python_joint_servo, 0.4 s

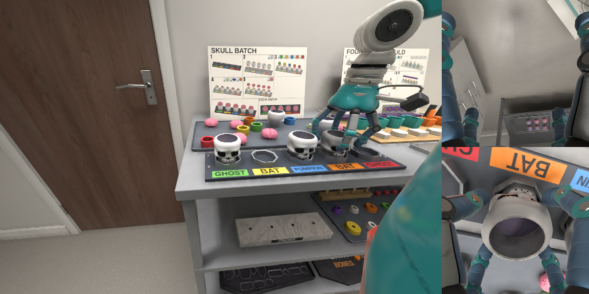R joints 54 126 -88 138 90 -51 1, 201 -491 57, 0 0 -100, 91 41 0, 68, tips 0 -41 123, 41 0 123, 0 41 123, -41 0 123. L joints 91 88 -69 110 -69 99 -46, 396 370 265, 0 0 -100, 0 -100 0, 126, tips 0 73 123, 73 0 123, 0 -73 123, -73 0 123. Torso joints 473. Base. Head -41 29. Camera 144 -60 213, 66 -58 -48, -66 -75 0
right.servo_j([0.948, 2.198, -1.537, 2.412, 1.567, -0.894, 0.010])
right.gripper.move(0.068)
right.move_thumb(0.000, -0.041, 0.123)
right.move_index(0.041, 0.000, 0.123)
right.move_middle(0.000, 0.041, 0.123)
right.move_ring(-0.041, 0.000, 0.123)
left.servo_j([1.595, 1.541, -1.202, 1.915, -1.203, 1.723, -0.808])
left.gripper.move(0.126)
left.move_thumb(0.000, 0.073, 0.123)
left.move_index(0.073, 0.000, 0.123)
left.move_middle(0.000, -0.073, 0.123)
left.move_ring(-0.073, 0.000, 0.123)
torso.move(0.473)
base.move(0.000, 0.000, 0.000)
head.move(-0.722, 0.498)

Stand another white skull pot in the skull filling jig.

right.servo_j([0.993, 2.249, -1.466, 2.392, 1.694, -0.985, -0.134])
right.gripper.move(0.074)
right.move_thumb(0.000, -0.044, 0.123)
right.move_index(0.043, 0.000, 0.123)
right.move_middle(0.000, 0.044, 0.123)
right.move_ring(-0.044, 0.000, 0.123)
left.servo_j([1.596, 1.540, -1.202, 1.914, -1.204, 1.723, -0.808])
